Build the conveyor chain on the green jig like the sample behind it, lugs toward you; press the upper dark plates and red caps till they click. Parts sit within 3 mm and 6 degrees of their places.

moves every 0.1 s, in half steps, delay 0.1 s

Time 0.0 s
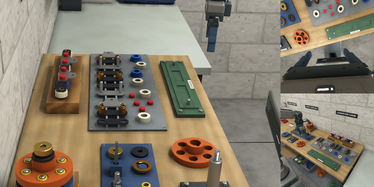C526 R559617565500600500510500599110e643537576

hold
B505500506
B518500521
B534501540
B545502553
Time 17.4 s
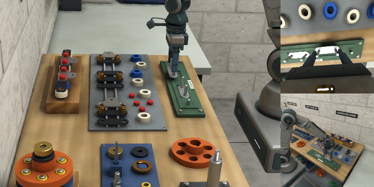C526 R539665634500600500492500600072e592545600

R523504501495500512500
R521506501496500509500
R515508501497500507500
R508506500499500504500
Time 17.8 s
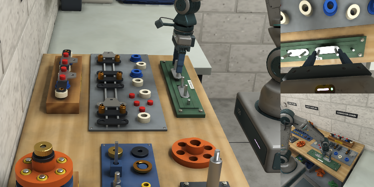C526 R544666634492600497492503600072e596544600

R504506499
R502506500
R503506503
R506504507
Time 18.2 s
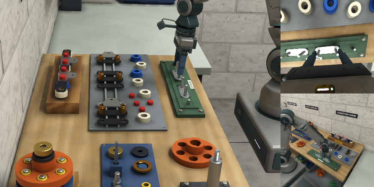C526 R545668634491600496492503600072e597544601

R503502505501500496500
R500502500505500488500
R498504499507500486500
R498504499506500490500
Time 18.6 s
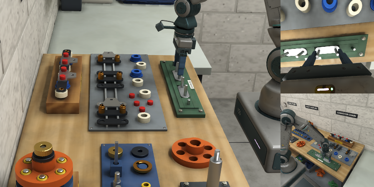C526 R545668635496600499492501600072e595544601

hold
hold
R500502498
hold
R500502498500500500510
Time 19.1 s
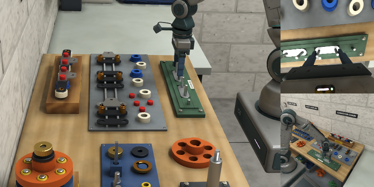C526 R545669635499600500492499600072e593545600

R500502500500500500509
hold
hold
hold
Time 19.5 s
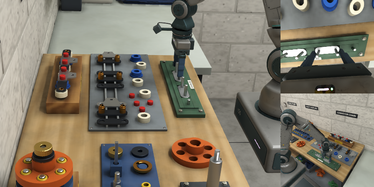C526 R545669635499600500492500600081e593545600

hold
R500490500
R500478498
R498468500
R492464502500504500500
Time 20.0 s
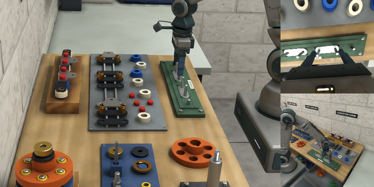C526 R545667634499600500492499600081e594544599

R476468510500518500500
R455474519500532500517
R433482530500548500500
R416488536500560500500
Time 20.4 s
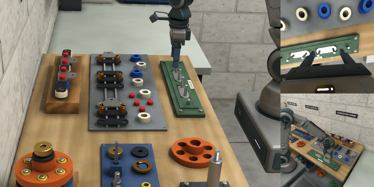C526 R539660636499600501505499600098e594544598

R406496539500566500500
R407502541500566500500
R407506541500566500500
R407508541500568500500
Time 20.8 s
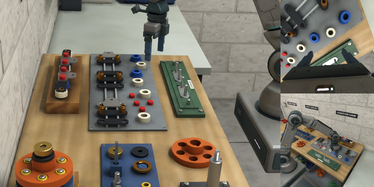C526 R520659644500600500550500587098e580551602

R406512539500568502500
R406514539500566502500
R408514538500566502500
R412514537500564502500
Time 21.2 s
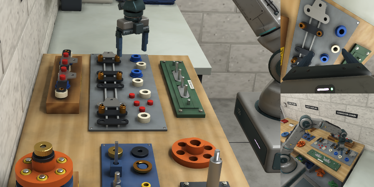C526 R500661653500600500586500552098e564564607

R425512532502554501500
R442508526502542500500
R464504515500524500500
R481502507500512502500
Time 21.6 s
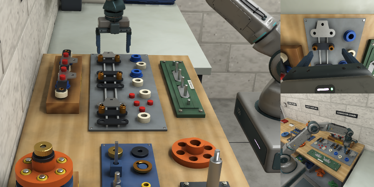C526 R484663659501600500599499513098e551580610

R495500503
hold
hold
hold
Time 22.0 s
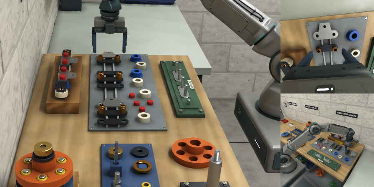C526 R481664660500600500600500508098e550582611

hold
hold
hold
R500500502
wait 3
